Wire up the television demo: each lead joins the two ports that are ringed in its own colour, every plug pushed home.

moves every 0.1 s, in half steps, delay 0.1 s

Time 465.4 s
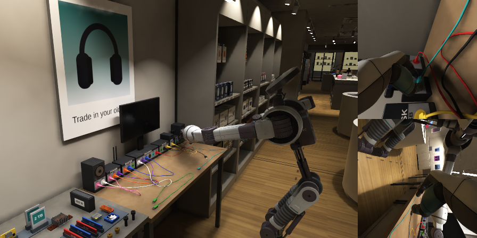C514 R646681771426567493499488401016t521533653i523584655m509554592e785600788 L500702816439567542455515412006t523462654i524426655m509444579e558638669

L515504489494504507500t500505500i499496499m500500501e483468492
Lt500506499i499492499m500499504
Lt499504500i499491500m500502508
L501500502t499500500i499495501m500502510
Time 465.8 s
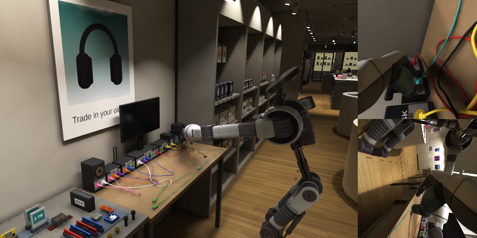C514 R646680771426566493499488401016t521533653i523584655m509554592e785600788 L501702814437566542453511412014t523466653i523421654m509444581e556633668

Li500499501m500501506
Lm500499504
Lt499499500m500500503
Lt499501500i500500499m500500503
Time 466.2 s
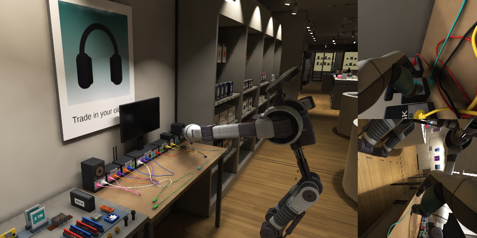C514 R646680771426566493499488401016t521533653i523584655m509554592e785600788 L502703814437566542453511412013t522465653i523418655m509445590e556634668

L505500496496496495500t499502500i499498500
L509502492494492492500m500500502
L512500488493490488500
L513504486491488484500
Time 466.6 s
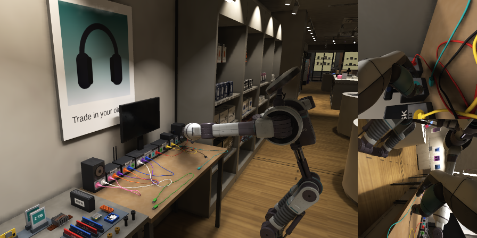C514 R646680771426566493499488401016t521533653i523584655m509554592e785600788 L503703813439569538457511410016t521467654i523416655m509446592e556630669

L513502486490486482500
L513504484490486482500
L511514486494488485500e498488501
L509522490495492489500
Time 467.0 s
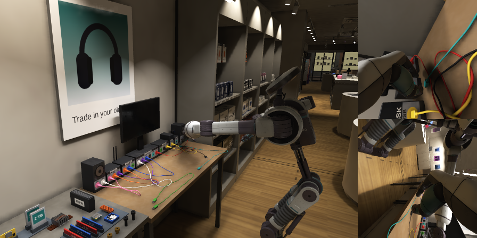C514 R646680771426566493499488401016t521533653i523584655m509554592e785600788 L506704809445579527467510406016t521467654i523416655m509446593e554626668

L507530495497496493500
L502532499
L501528502
L500518500
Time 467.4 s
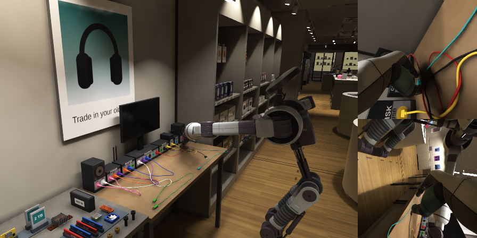C514 R646681771426567493499488401016t521533653i523584655m509554592e785600788 L507710808447581525470510405016t520467653i523416655m509446593e555628669

L499514498
Lt503501500
Lt505501500
hold
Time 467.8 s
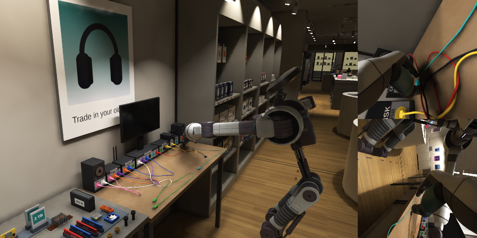C514 R647680771426566493499488401016t521533653i523584655m509554592e785600788 L507711808447581524470509405016t518467653i523416655m509446593e556629670

Lt505499501i500503500
L497512499503500507500t504496501i501506500
L499512498506500515500i501507500
L502512499510502518500t503495501i501507500
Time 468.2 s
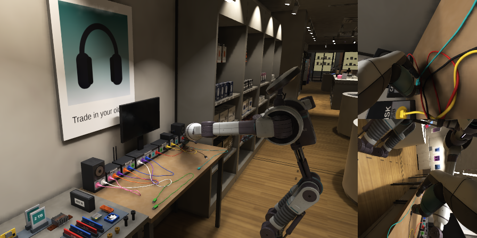C514 R647680771426566493499488401016t521533653i523584655m509554592e785600788 L507711808444579525470508405012t518465653i523420655m509446593e556628670

L500508500507502512500t503495500i501506500
Lt503494500i501506500
L496504502503500501500t504493500i501506500
Lt503498499i500503499
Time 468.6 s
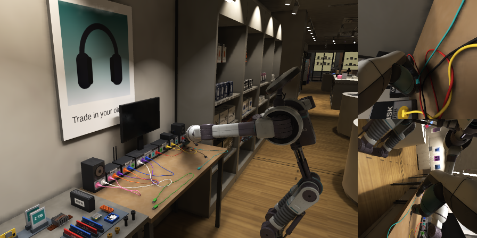C514 R646680771426566493499488401016t521533653i523584655m509554592e785600788 L507711808438574528469509405005t518461653i524427656m509446593e555632667

Lt504491498i501509497m500500498
Lt505483495i503516494m500501496
Lt505478493i503520492
Lm500500496
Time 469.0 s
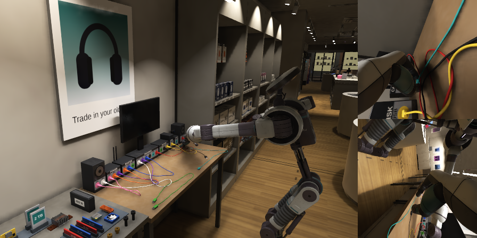C514 R646680771426566493499488401016t521533653i523584655m509554592e785600788 L507711808438573528469510405002t518460653i525429655m509446589e555633666

Li503520493m500500496
Lm500500496
Lm500500496
Lm500500496
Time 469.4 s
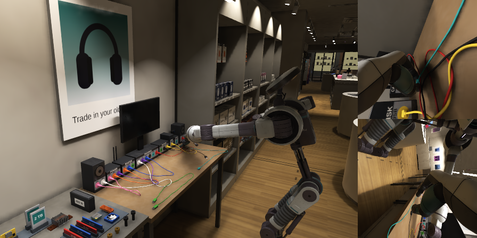C514 R647680771426566493499488401016t521533653i523584655m509554592e785600788 L507712808438573528469510405002t518460653i524429655m509446585e555633666

hold
Lm500500496
hold
L501492502500502500500
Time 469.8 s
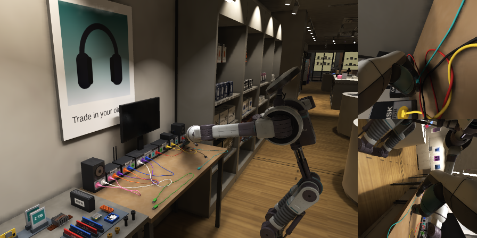C514 R647680771426566493499488401016t521533653i523584655m509554592e785600788 L507712808438573528469510406002t518460653i524429655m509446580e555633666

L501476502502502504500m500498498
L502462504505508511500t505482495i503517494
L502464506508516518500t504488497i502511496
L501472508510518522500t504490498i501509497
